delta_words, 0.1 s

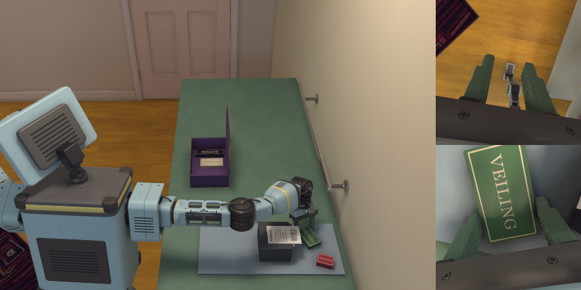R 353 1402 1122, 13 93 -35, -90 -3 -43, 62. L -771 1292 1540, 2 99 12, 100 -1 -3, 34. Base. Camera 1435, -1 64 77, 100 1 0

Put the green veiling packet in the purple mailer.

R left 5 up 28 away 11 tipaway 0 close 2 L right 0 B500500500
